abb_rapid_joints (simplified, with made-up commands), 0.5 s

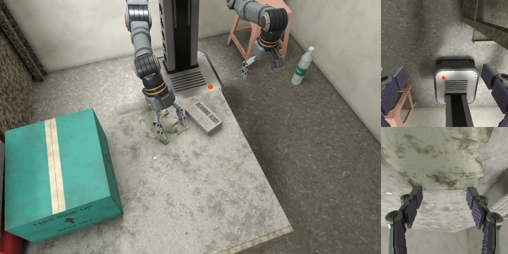R joints 45 12 62 21 -81 -26, 717 -276 807, 45 17 -88, -36 93 0, 68. L joints 45 -16 70 -13 -115 6, 597 96 828, 0 0 -100, 0 -100 0, 106. Torso joints 606. Camera 1212 -388 1590, -52 18 -84, 32 95 1
T_ROB_R: MoveAbsJ [44.6,11.9,62.1,21.4,-80.8,-26.1], v10, fine, tool0;
T_ROB_R: g_MoveTo 68.0;
T_ROB_L: MoveAbsJ [44.6,-16.1,70.4,-12.7,-115.4,5.9], v10, fine, tool0;
T_ROB_L: g_MoveTo 106.0;
Set_torso [606.5];

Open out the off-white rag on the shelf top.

T_ROB_R: MoveAbsJ [44.2,11.8,61.3,21.5,-79.8,-26.3], v20, fine, tool0;
T_ROB_R: g_MoveTo 65.0;
T_ROB_L: MoveAbsJ [44.6,-16.1,70.3,-12.7,-115.4,5.9], v10, fine, tool0;
